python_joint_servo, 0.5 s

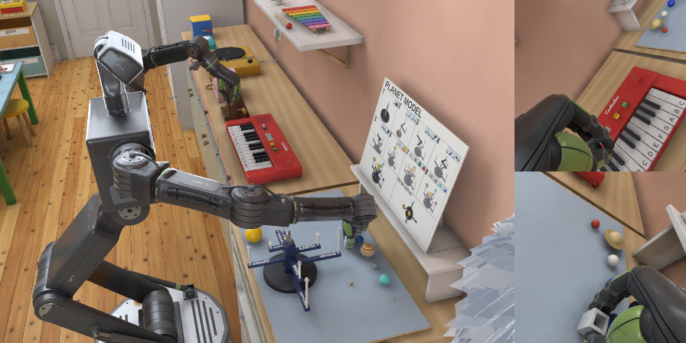R joints 82 36 -95 36 132 -72 -84, 610 -310 814, 0 0 -100, 29 96 0, 21, tips 15 26 125, 24 63 126, 7 63 126, -10 40 66, -21 39 59. L joints 131 86 -109 125 95 -71 16, 390 312 1015, 0 0 -100, -91 42 0, 0, tips 15 -43 124, 24 -51 125, 5 -51 125, -10 -41 61, -22 -40 55. Torso joints 344. Base. Camera 134 -1364 1802, 17 82 -54, 97 -23 -5
right.servo_j([1.430, 0.634, -1.651, 0.621, 2.297, -1.251, -1.466])
right.gripper.move(0.021)
right.move_thumb(0.015, 0.026, 0.125)
right.move_index(0.024, 0.063, 0.126)
right.move_middle(0.007, 0.063, 0.126)
right.move_ring(-0.010, 0.040, 0.066)
right.move_little(-0.021, 0.039, 0.059)
left.servo_j([2.294, 1.507, -1.911, 2.177, 1.660, -1.233, 0.271])
left.gripper.move(0.000)
left.move_thumb(0.015, -0.043, 0.124)
left.move_index(0.024, -0.051, 0.125)
left.move_middle(0.005, -0.051, 0.125)
left.move_ring(-0.010, -0.041, 0.061)
left.move_little(-0.022, -0.040, 0.055)
torso.move(0.344)
base.move(0.000, 0.000, 0.000)

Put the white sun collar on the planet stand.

right.servo_j([1.447, 0.645, -1.648, 0.638, 2.289, -1.262, -1.449])
right.gripper.move(0.004)
right.move_thumb(0.018, 0.052, 0.116)
right.move_index(0.022, 0.050, 0.121)
right.move_middle(0.006, 0.052, 0.120)
right.move_ring(-0.010, 0.040, 0.061)
right.move_little(-0.020, 0.040, 0.055)
left.move_thumb(0.015, -0.045, 0.123)
left.move_index(0.024, -0.049, 0.125)
left.move_middle(0.006, -0.049, 0.124)
left.move_little(-0.021, -0.040, 0.054)
